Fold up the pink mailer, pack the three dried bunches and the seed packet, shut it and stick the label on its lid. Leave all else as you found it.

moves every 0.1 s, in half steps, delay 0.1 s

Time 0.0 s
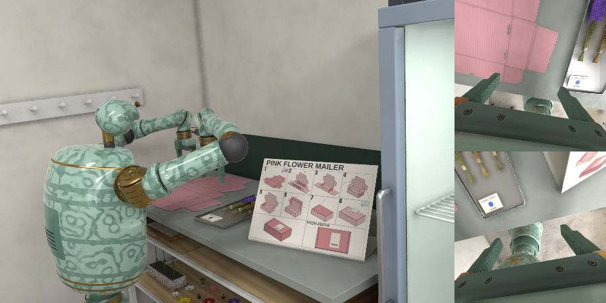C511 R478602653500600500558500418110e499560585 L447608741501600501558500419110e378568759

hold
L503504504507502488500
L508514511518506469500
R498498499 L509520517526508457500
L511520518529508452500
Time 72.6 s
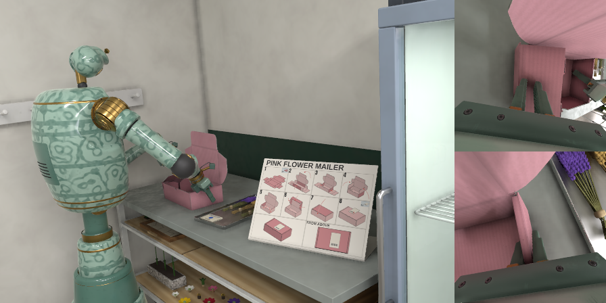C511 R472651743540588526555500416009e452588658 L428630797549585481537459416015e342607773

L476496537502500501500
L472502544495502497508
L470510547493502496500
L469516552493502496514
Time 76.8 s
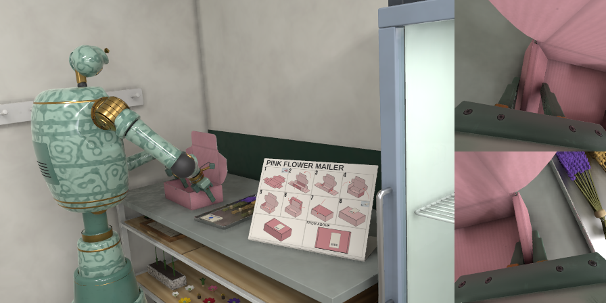C511 R472651743541588526554500416009e452588659 L435648796532594513553493416041e349605767

L503518507510496506500
L501508503
hold
hold
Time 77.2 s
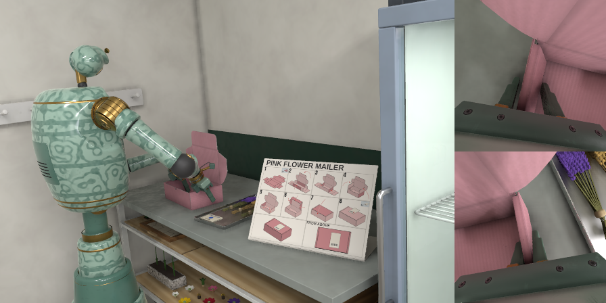C511 R472651743541588526554500416009e452588659 L436651796528594520556501417041e351605767

hold
L499500502500500500487
L497500505
L494500510500500500481
L492500512
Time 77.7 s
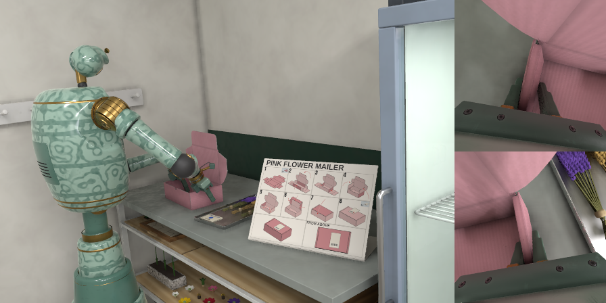C511 R472651743540588526554500416009e452588659 L436651797529594518555499417024e350605767

L492502512502500501490
L496500514
L499500513506498499491
L503498514510498492500
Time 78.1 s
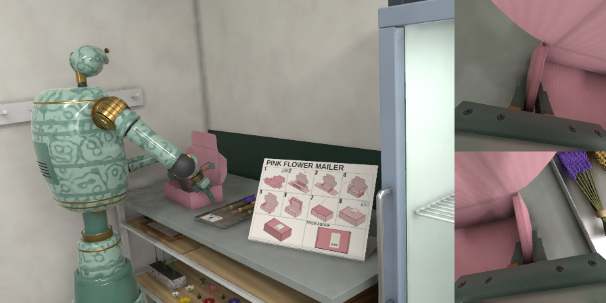C511 R472651743541588526554500416009e451588659 L435651799530594518555499417013e349605768

L508498510514500485497
L510500511514500483500
L508504510511498483500
L506510509508496488500
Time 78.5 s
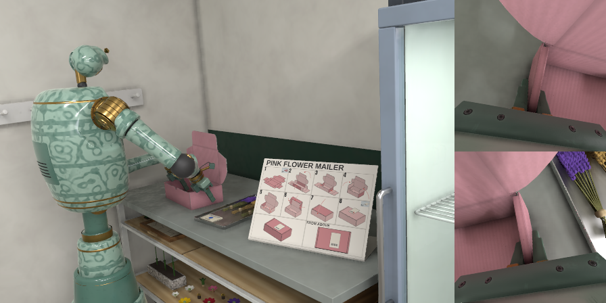C511 R472651743541588525554499416009e451588659 L437650800540588526555500416010e345607769

L503516507
L501522506
L501524506
hold
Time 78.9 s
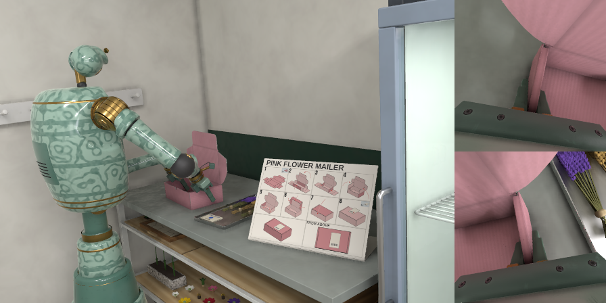C511 R472651743541588525554499416009e451588659 L437650800541587526555500416010e344607769

L501524506
L501526506
hold
hold
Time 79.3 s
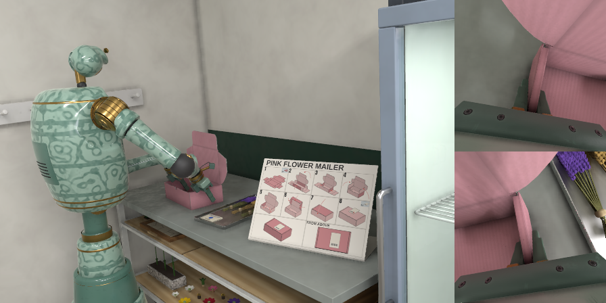C511 R472651743541588525554499416009e451588659 L437650800541587526555500416010e344607769

R500502500 L501512503503498499500
R503500499500500500500 L501502498500498500500
R516498489500496500500 L508498484501494498500
R530498476501492498500 L516498468501490498500
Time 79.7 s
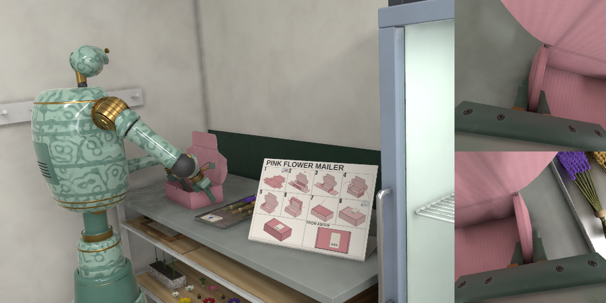C511 R473651743540588525555499416009e452587658 L438650799540588526556500417010e345607768

R534500469502492501500 L517498459501490498500
R532500473502492501500 L515500462501490498500
R521500485 L510500478
R508500495500498500500 L502500494501496498500
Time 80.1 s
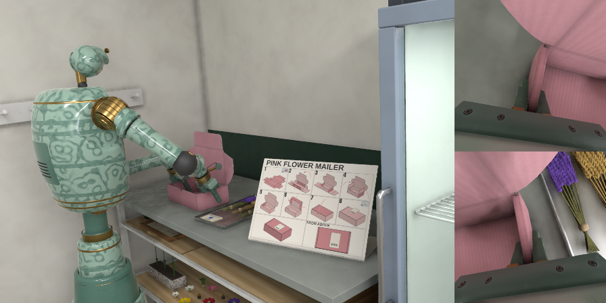C511 R480650737539588528559500420009e454584652 L441650792538588529561500420010e349606762

R500500500
hold
R498500499500502500517 L500498500501498498517
R500496500 L499496502
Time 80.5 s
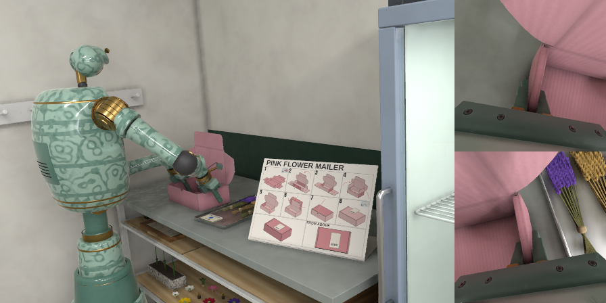C511 R480650737539588528559499420025e454584652 L441650792538588529561500421021e349606762

R499486502 L500486500e498502506
R498452499e515480491 L500454500e500500512
R497418493e522466484 L496420500e505496508
R493404477498498503500e524458470 L482402498e504498493
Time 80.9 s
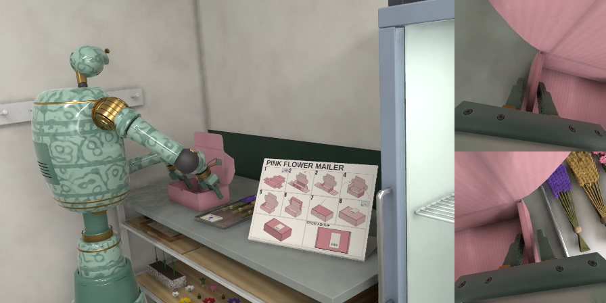C511 R480640737539588528559500419026e457580650 L440640792538588529562500421027e349606763

R490410456494496506507e523452457 L461404501499502502500e495502497
R495440423490492512500 L429434518498502506500e473510502
R499476395485490519507 L403466540497500508500
R499504383483488522500 L390484549496500507500
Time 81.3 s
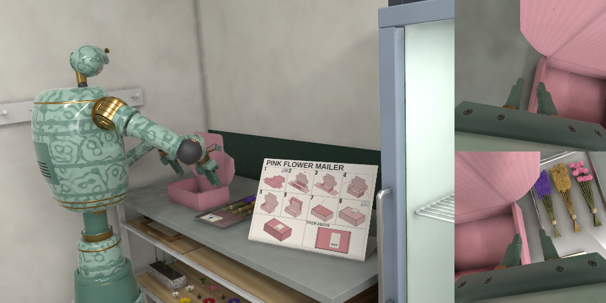C511 R479627721530592524563499423039e460568637 L426626796536589528561500421027e343608763

R498522392484488521500 L396492547496502507500
R500518433490494512500 L436498530
R501508477 L476500511
hold
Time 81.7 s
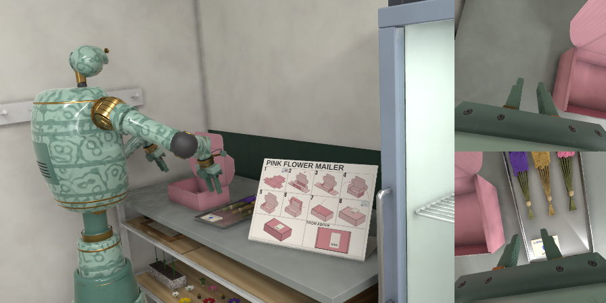C511 R479630706520596518567500426039e459563627 L412624802534590526560500420027e336611762

R500500500499500502500
hold
hold
R532522525500500500496 L500500500
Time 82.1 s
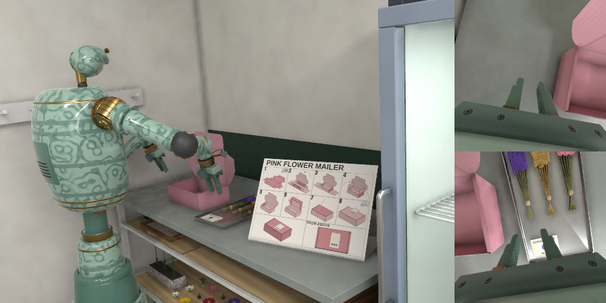C511 R479630706519597518567500426039e459562627 L412624802534590526560500420027e336611761

R562544547
R565562551500498500500
R554572542
R534574529
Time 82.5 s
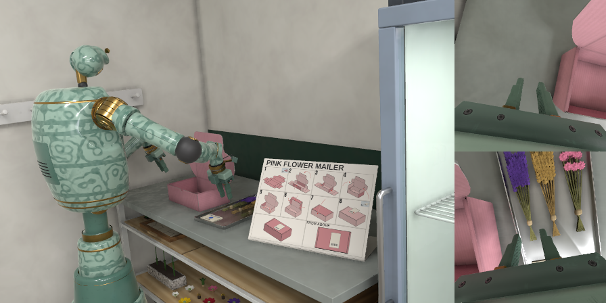C511 R492643716518597517568500427035e460571640 L412625802534591526560500420027e336611761

R518566516
R507542507
R502520504
R500508500
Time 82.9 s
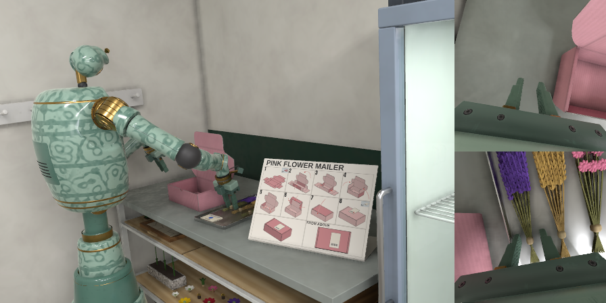C511 R494653718519597517568500427035e458576645 L412625802534591526560500420027e336611761

hold
hold
R500502500500500500496
hold
R499504502
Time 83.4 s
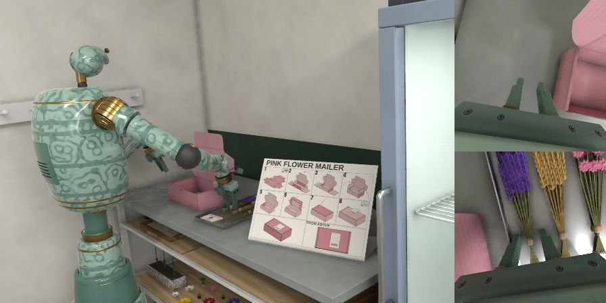C511 R494653718519597517568500427034e458576645 L412625802534591526560500420027e336611761

R497504501500500500496
hold
R497504501502500501496
hold
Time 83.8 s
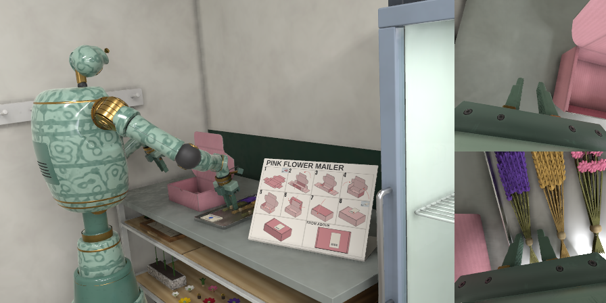C511 R494653718520597517568499427028e458576646 L412625802534591526560500420027e336611761

R496504502502500501496
hold
R496504502501500503496
hold
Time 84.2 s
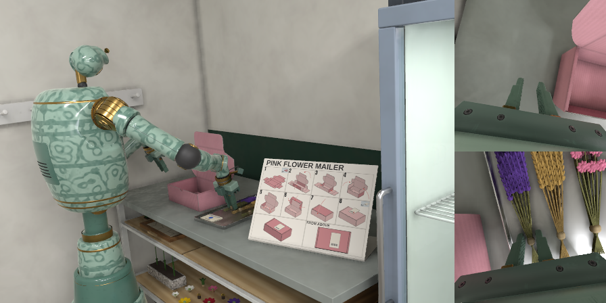C511 R494653718520596518568500427021e458576645 L412625802534591526560500420027e336611761

R496504502500500500496
hold
hold
R496504502501500503496
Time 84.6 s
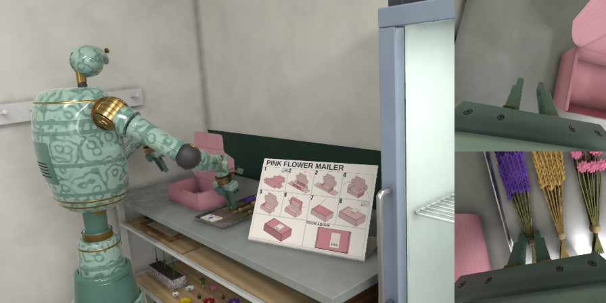C511 R494653718520597517568499426016e458576645 L412625802534591526560500420027e336611761

hold
hold
R492474495
R482444484
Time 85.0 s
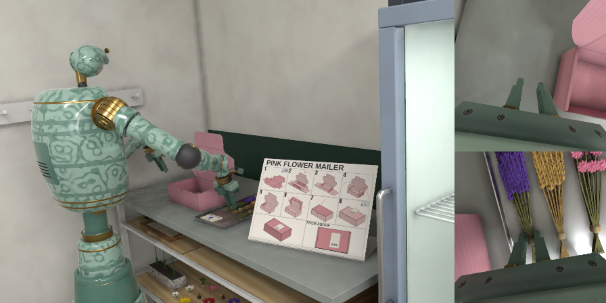C511 R494653718519597517568500426015e459576644 L412625802534591526560500420027e336611761

R469428452500502500500
R455430421500506500500
R448440403500508500500
R447450397499508502500
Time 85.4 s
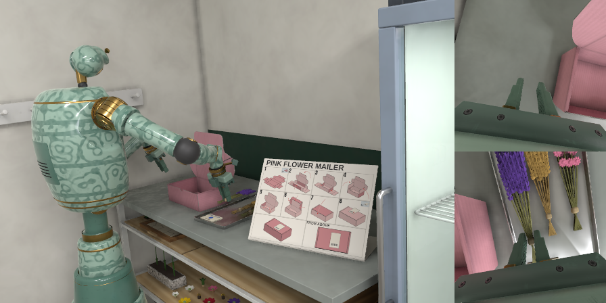C511 R487638706520596517566500424015e458564626 L412625802534591526560500420027e336611762

R446458394499510502500
R445460401
R446464451499488502500
R448468511499468502500
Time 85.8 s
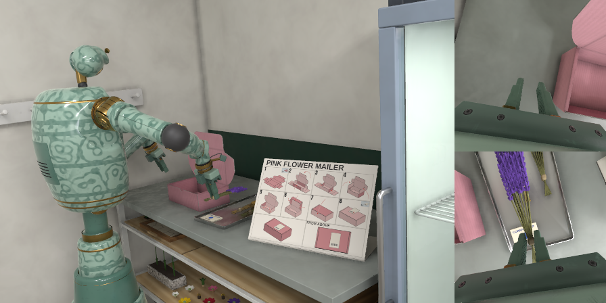C511 R475629685521596516563499422015e452549610 L412624802534591526560500420027e336611762

R449478560500452500500
R452488586500442500500
R454492594500440500500
R456492595502440501500e528550571
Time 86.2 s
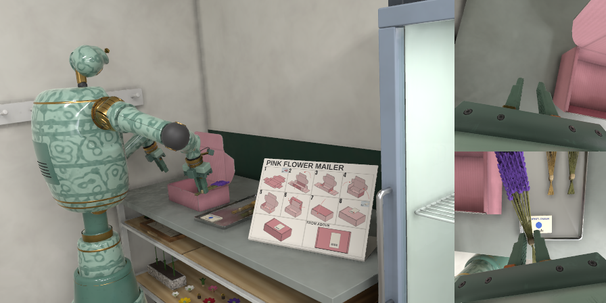C511 R464625699513597522587500451015e456558619 L412625802534591526560500420027e336611761

R464496593503440499500
R474500593501438498500
R491504599500440500500
R510506606500440500500
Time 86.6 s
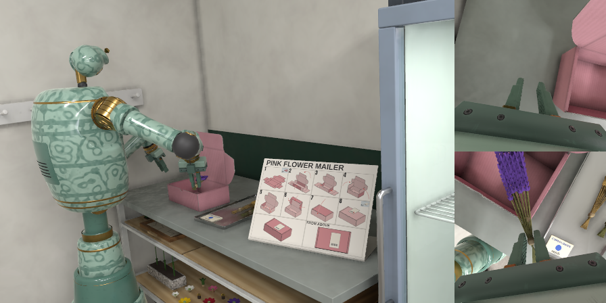C511 R457625720501597526600500496015e461567637 L412625802534590526560500420027e336610762

R521512611503440499500
R529522607503442499500
R527546584501454498500
R523570553501470498500
